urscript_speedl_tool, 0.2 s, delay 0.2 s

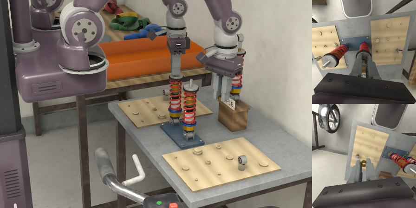R 197 584 1303, -1 100 0, -75 -1 66, 16. L 74 619 1587, 1 100 0, -13 1 99, 16. Base. Camera 840, 1 43 90, 100 -1 0

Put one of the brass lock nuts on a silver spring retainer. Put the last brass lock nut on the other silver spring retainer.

speedl(in_tool([-0.003, 0.003, -0.003, -0.03, 0.02, -2.14]), a=5) # right
rq_move(255) # right
speedl(in_tool([-0.001, 0.010, 0.000, -0.05, 0.00, 2.14]), a=5) # left
rq_move(255) # left
set_base([0.000, 0.000, 0.00])
